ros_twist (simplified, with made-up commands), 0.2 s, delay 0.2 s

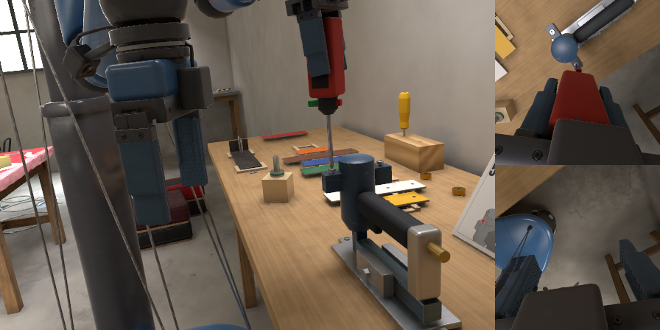R 324 -504 214, 0 0 -100, 0 -100 0, 94. L 471 -252 310, 11 -4 -99, -41 -91 0, 46. Base. Camera 483 -848 328, -23 94 -25, 97 21 -11

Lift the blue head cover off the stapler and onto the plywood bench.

right_twist: {linear: {x: 0.000, y: 0.000, z: 0.000}, angular: {x: 0.00, y: 0.00, z: 0.00}}
right_gripper: {position: 0.094}
left_twist: {linear: {x: 0.000, y: 0.000, z: 0.000}, angular: {x: 0.00, y: 0.00, z: 0.00}}
left_gripper: {position: 0.036}
cmd_vel: {linear: {x: 0.000, y: 0.000}, angular: {z: 0.00}}
